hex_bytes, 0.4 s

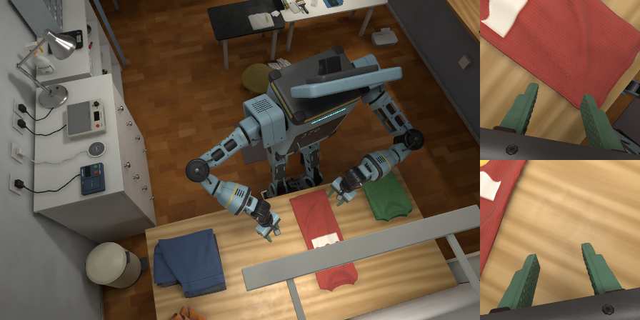R 147 1491 340, 33 90 -28, -65 0 -76, 50. L 450 1495 511, -20 97 -16, -63 0 78, 50. Base. Camera 2414, 0 90 44, 100 1 0

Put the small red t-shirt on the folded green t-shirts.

8008008008008008008B58008008008008008008B17C88E55C6
